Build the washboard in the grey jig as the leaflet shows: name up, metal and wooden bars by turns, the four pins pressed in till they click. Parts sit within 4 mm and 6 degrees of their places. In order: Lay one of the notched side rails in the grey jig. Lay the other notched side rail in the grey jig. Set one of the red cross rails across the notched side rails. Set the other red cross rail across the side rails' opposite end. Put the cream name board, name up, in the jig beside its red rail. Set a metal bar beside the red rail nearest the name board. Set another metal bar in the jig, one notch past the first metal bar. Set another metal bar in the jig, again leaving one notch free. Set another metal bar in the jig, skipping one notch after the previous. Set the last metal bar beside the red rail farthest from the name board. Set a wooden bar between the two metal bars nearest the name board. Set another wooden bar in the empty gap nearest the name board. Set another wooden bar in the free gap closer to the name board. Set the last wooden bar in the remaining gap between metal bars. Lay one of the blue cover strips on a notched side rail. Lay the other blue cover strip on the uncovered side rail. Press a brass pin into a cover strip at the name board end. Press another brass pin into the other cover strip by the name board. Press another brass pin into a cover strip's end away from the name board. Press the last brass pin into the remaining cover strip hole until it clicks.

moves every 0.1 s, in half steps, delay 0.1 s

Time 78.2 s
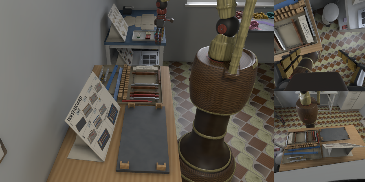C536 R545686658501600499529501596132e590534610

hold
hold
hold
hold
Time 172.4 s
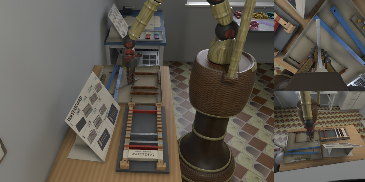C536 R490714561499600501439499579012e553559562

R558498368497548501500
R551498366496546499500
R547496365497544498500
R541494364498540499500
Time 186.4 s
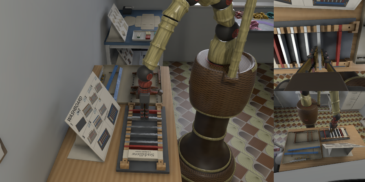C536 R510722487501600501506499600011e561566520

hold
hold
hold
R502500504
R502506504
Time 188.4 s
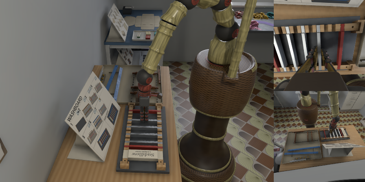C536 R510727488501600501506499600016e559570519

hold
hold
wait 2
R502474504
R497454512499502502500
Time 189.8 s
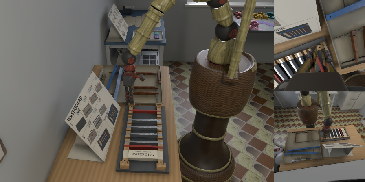C536 R488716521501600500540500592017e553564539

R431496617502550501500
R428496618502552501500
R431496617502552501500
R431496617503552502500
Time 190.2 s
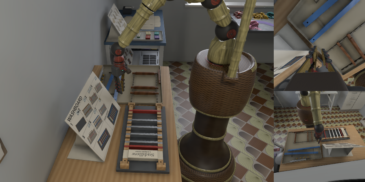C536 R473716546502600499571499571017e545569553

R429496616503552502500
R429496616502552501500
R429496616502550501500
R429496616501546503500
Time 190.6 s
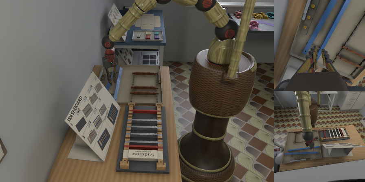C536 R457716571502600499592498539017e538576567

R432496616501542503500
R432498616502540501500
R434504610503534502500
R439514601503528502500
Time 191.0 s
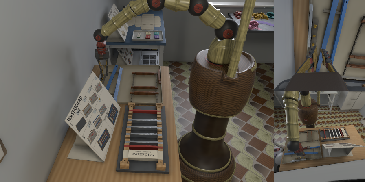C536 R441717595502600499600498508017e531589580

R453528581501520503500
R469540556501512503500
R485540529
R495532511
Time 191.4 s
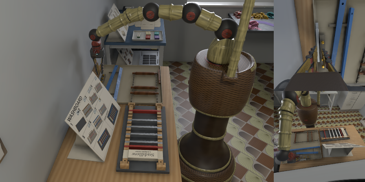C536 R431724611502600499600498495017e525608590

R500516500
hold
hold
hold
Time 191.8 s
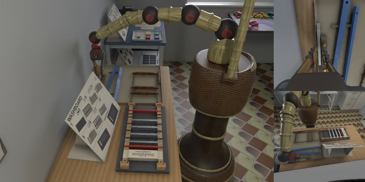C536 R431727611501600500600499496017e524612590

R504498501
hold
R504500501
R504508501
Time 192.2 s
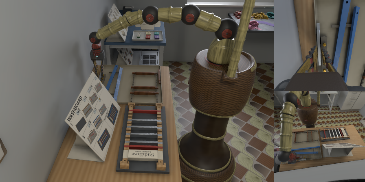C536 R431728611501600500600499496017e524612590

R503516502500502500500
R503518502
R504514501
R503504499
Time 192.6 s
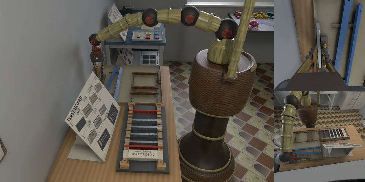C536 R431732612501600500600499495016e524616590

R504500501
hold
R504496501500500500483
hold
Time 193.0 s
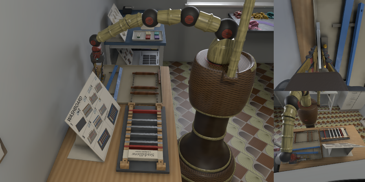C536 R431733612501600500600499495016e524617590

R504496501
hold
hold
hold
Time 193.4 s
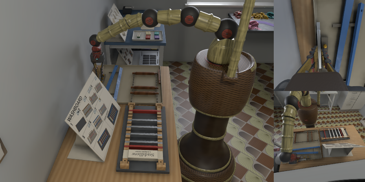C536 R431733611501600500600499495012e524617590

hold
hold
hold
hold
R504474501
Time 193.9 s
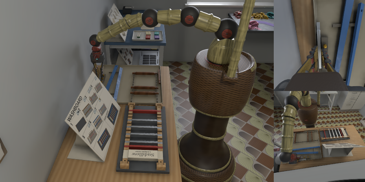C536 R431733611501600500600499495011e524617590

R507448497
R512422489500496500500
R526416476500490500500
R547428452500484500500
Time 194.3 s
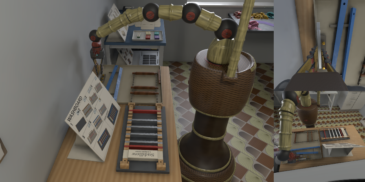C536 R432722610501600500600499497011e525608590

R564448430500478500500
R578470413499470497500
R585484403499462497500
R589494396499456497500
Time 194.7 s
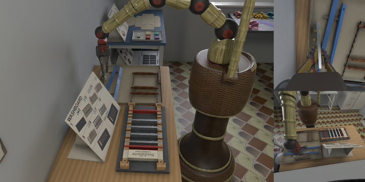C536 R446713594500600500599500516011e532586582

R589496396499454497500
R587496395499450497500
R587496395498448499500
R586496394498446499500
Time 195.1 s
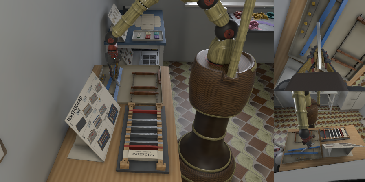C536 R465713572500600501587499549011e541572570

R583496394498446499500
R581498393499446497500
R580498392499446497500
R578496391498446499500
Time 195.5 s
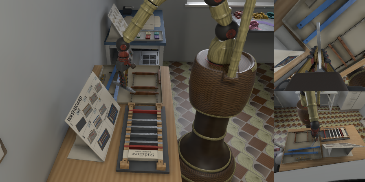C536 R482713549500600501561499579011e550563558

R578496391498450499500
R575496389498454499500
R573498388498456499500
R566500390498462499500
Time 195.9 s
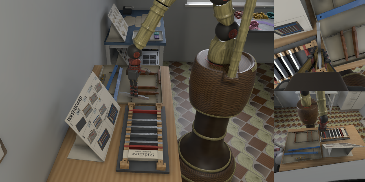C536 R498712525500600501529499596011e558558545

R563506395499468497500
R553516410497478498500
R541528431497486498500
R525534459498492499500
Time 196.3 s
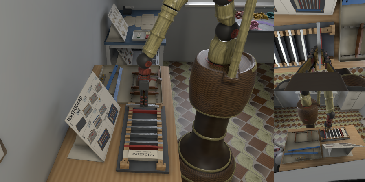C536 R511715505500600501508499600011e563558532

R511532481
R502520494
hold
hold
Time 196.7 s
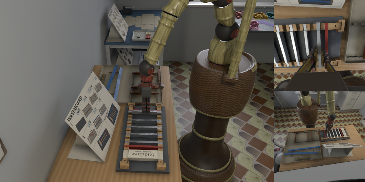C536 R513722501501600501506499600011e562563527

hold
hold
R502502501499500502500
R503506502
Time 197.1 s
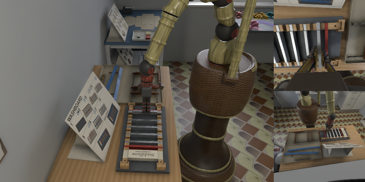C536 R513722501501600501506499600011e562563527

R503510502
R503510502
R502512501
R502512501
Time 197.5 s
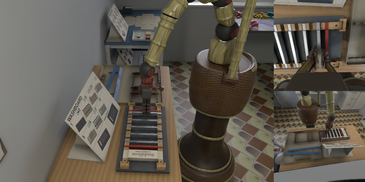C536 R513725501500600501506499600011e561564527

R503510499
R502504501
R502500501
hold
